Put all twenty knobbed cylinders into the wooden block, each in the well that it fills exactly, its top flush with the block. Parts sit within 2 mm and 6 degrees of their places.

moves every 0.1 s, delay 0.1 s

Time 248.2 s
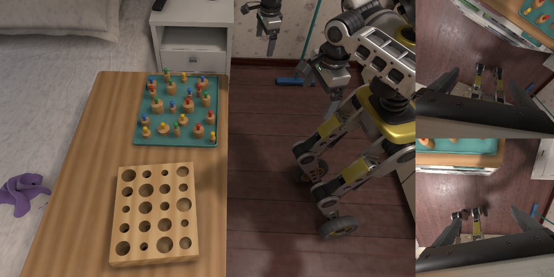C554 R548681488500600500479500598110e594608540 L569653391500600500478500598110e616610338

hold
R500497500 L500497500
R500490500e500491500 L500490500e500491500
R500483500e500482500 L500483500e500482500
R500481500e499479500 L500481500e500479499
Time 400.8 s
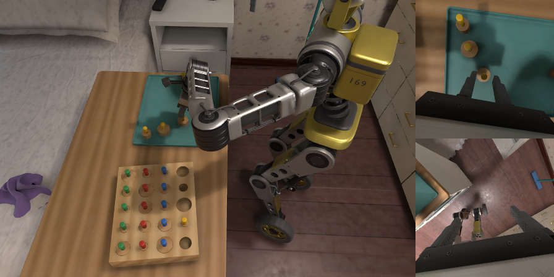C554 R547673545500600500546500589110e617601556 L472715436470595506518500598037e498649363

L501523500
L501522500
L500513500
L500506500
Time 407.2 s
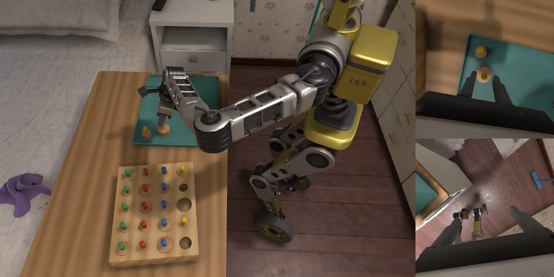C554 R547673545500600500546500589110e617601556 L454715426470595501504500600036e500647361

hold
L500500500
hold
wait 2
L500511501
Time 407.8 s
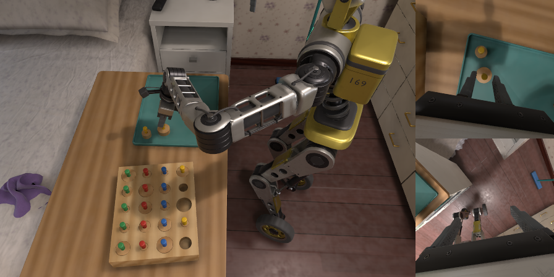C554 R548673545500600500546500589110e617601556 L454715426469595501504500600036e500647361

L500521502
L500520501
L500513500
L500506500
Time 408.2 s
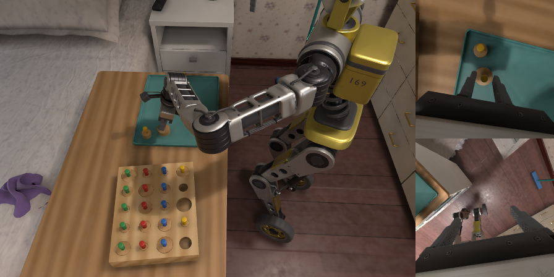C554 R547673545500600500546500589110e617601556 L454722426469595501504500600036e499650362

hold
hold
L500500500500500500464
hold
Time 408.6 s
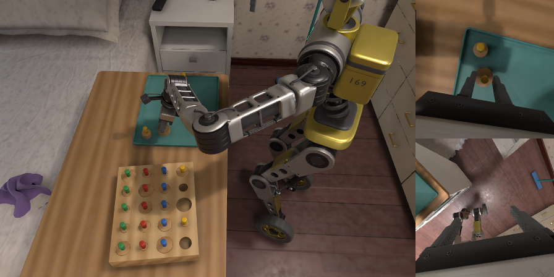C554 R548673545500600500546500589110e617601556 L454723426469595501504500600036e499650362

hold
hold
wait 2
L500485500
L500470498
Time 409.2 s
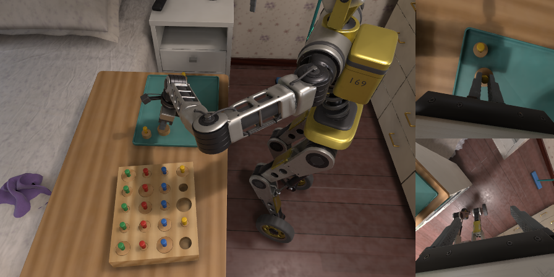C554 R548673545500600500546500589110e617601556 L454723426469595501504500600015e499650362

L503458489500497500500
L507456477500494500500
L510463464500490500500
L513475454500487499500
